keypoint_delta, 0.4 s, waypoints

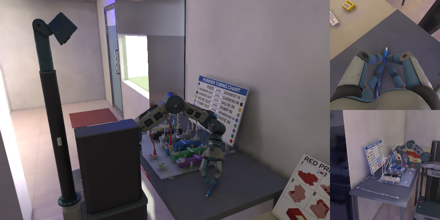R 203 681 974, -20 79 -59, -49 44 75, 23, tips 0 -21 157, 21 0 158, 0 21 157, -20 0 157. Base. Camera 728, -1 32 95, 100 2 0

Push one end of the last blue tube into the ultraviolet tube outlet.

R491520474501499497497503504i500500500m500500500r499500500 B500500500
